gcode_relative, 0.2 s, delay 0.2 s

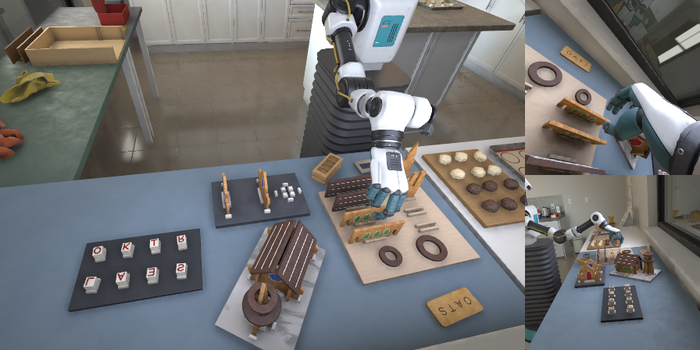R 724 -321 124, 8 -18 -98, 99 -8 10, 22, tips 15 28 124, 24 65 125, 6 65 125, -10 40 66, -22 39 60. Base. Camera 1072 -681 624, -69 17 -70, 20 98 4

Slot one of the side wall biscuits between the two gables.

G91 G1 X2.4 Y2.9 Z-10.2 A-0.2 B0.0 C0.5 S21.8
